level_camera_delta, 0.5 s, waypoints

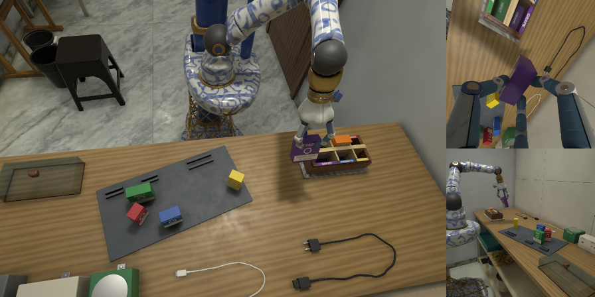R 291 583 370, 13 95 -28, 9 -29 -95, 39, tips 0 -31 147, 22 14 145, -21 14 145. Base. Camera 1610, 5 87 50, 100 -6 0

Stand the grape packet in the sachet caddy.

R609516521528496510485t500508498i496496498m504496498
